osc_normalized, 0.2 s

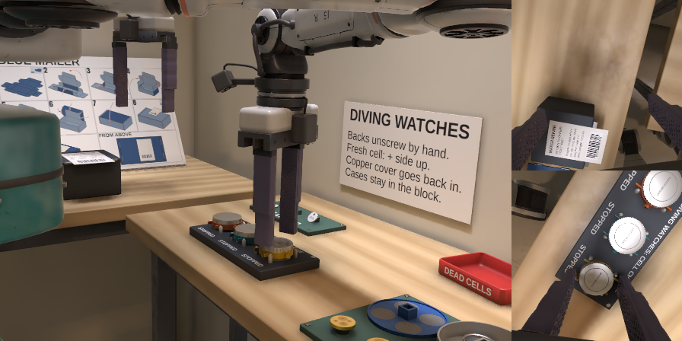R 382 -206 51, 0 0 -100, 99 11 0, 53. L 526 234 180, 0 0 -100, 0 -100 0, 128. Base. Camera -191 -619 277, 77 61 -20, 62 -78 3

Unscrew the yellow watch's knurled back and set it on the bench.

[0.001, -0.001, -0.035, 0.000, 0.000, 0.000, 0.17, 0.000, 0.000, 0.000, 0.000, 0.000, 0.000, -1.00, 0.000, 0.000, 0.000]
